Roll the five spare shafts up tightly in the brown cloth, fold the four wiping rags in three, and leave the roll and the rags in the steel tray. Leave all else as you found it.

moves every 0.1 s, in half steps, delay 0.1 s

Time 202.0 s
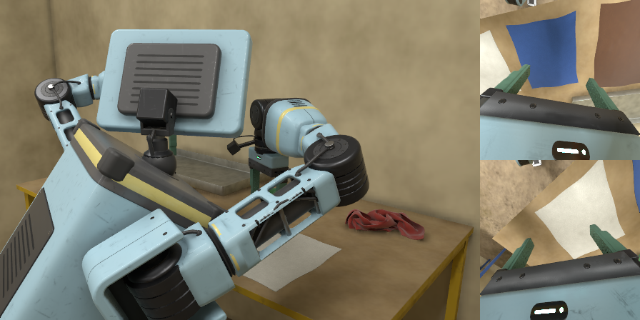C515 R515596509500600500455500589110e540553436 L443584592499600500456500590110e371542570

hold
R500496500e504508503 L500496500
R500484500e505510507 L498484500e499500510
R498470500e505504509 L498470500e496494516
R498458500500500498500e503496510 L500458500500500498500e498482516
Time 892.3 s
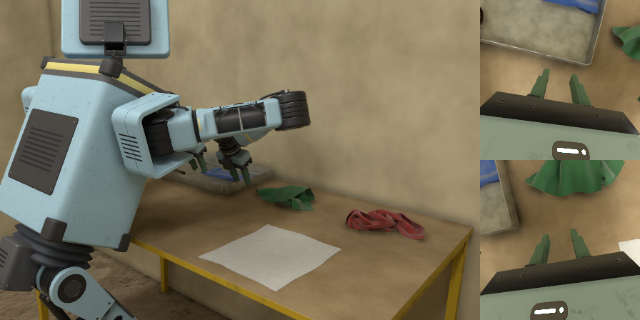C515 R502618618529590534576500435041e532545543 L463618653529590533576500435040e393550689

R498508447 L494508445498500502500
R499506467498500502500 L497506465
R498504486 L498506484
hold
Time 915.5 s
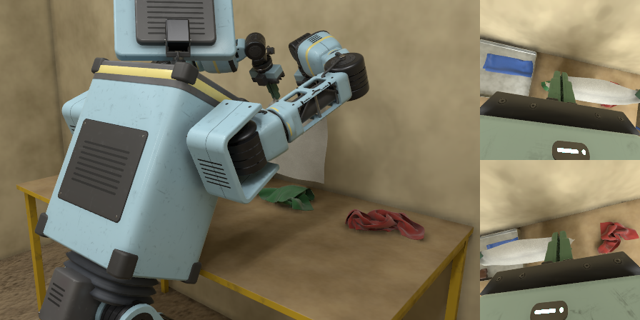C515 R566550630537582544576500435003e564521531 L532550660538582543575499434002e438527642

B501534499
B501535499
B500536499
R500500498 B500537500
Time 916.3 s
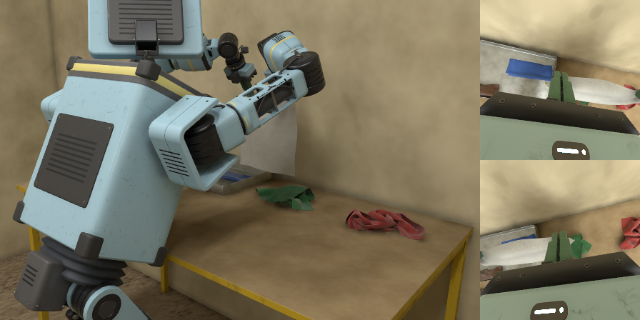C515 R543550651538582543575500434003e541521552 L509550681538582542575499434002e415526663

B501540499
B501540499
B501541500
B500541500
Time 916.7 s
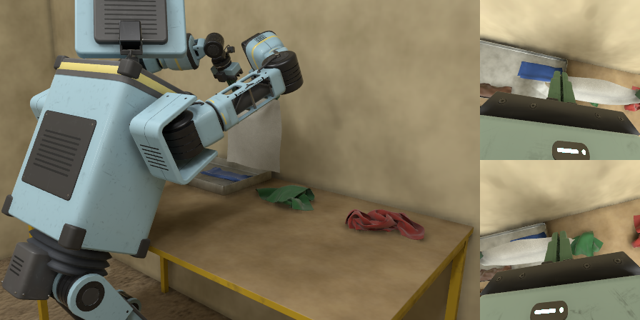C515 R530550662538582543575500434003e528521563 L496550692538582542575499434002e403527674

B500541499
B501540499
B501540499
B501539499
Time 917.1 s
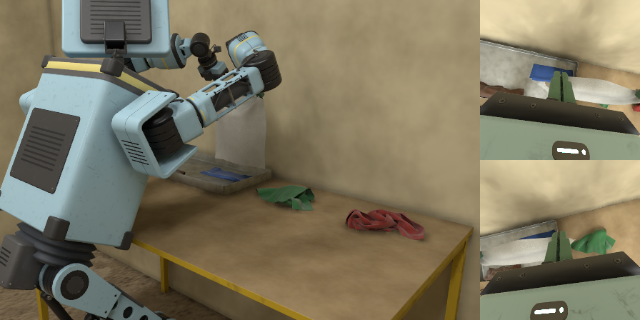C515 R517550674538582543575500434003e515521574 L483550704538582542575499433002e390527686

B501538499
B501538500
B501537500
B501536499
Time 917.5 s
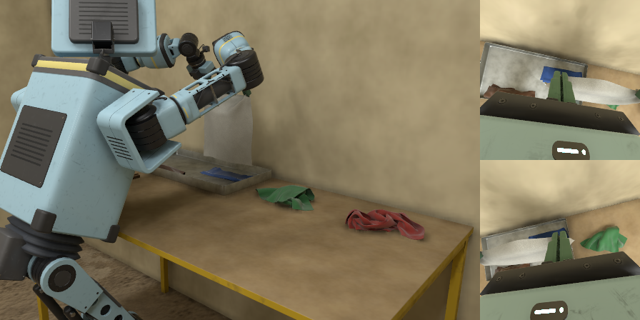C515 R505550685538582543575500434003e503521585 L471550715538582542574499433002e378527697

B500535499
B500534499
B501532500
B501531500
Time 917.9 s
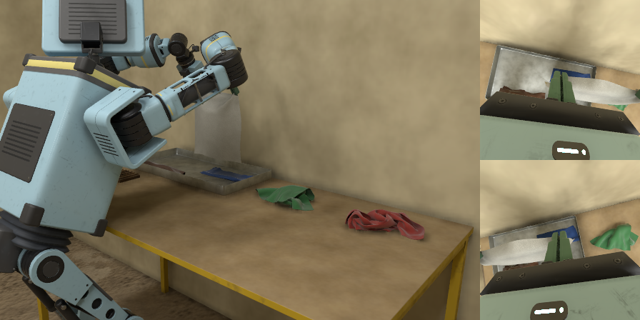C515 R494550694538582543575500434003e491521595 L460550724539582542574499433002e367527707

B501529499
B500527499
B500525500
B500524500
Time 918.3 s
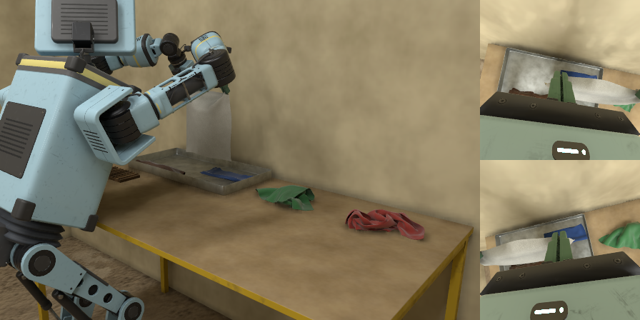C515 R485550703538582543575500434003e482521604 L451550733539582542574499433002e358527716

B501522499
B501519499
B500517500
B500516500
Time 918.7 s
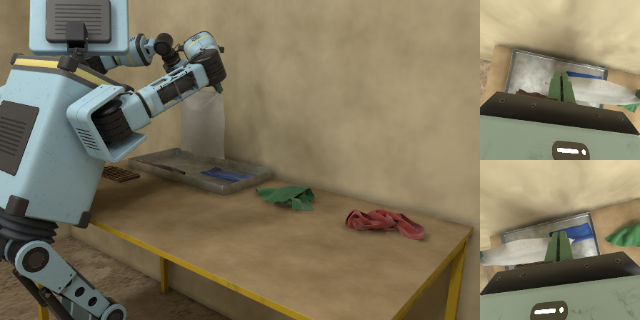C515 R479550709538582543575500433003e475521610 L445550739539582542574499433002e351527722

B500514500
B500511500
B500508500
B500506500
